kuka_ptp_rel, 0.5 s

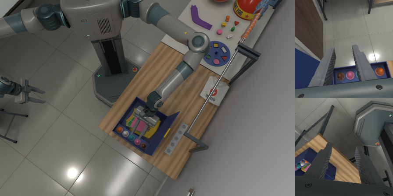R joints 91 87 -94 123 -75 76 -56, 420 -408 381, 0 34 -94, -100 1 0, 51. L joints 103 39 -117 100 76 -26 28, 750 113 407, 51 -49 -70, -70 -72 0, 38. Torso joints 906. Base. Camera 907 132 1586, -29 7 -95, 18 98 1

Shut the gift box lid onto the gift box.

R: PTP_REL {A1 0.09, A2 0.04, A3 0.06, A4 0.26, A5 -0.02, A6 0.05, A7 0.26}
L: PTP_REL {A1 1.30, A2 5.79, A3 0.03, A4 3.55, A5 2.26, A6 1.33, A7 -3.89}
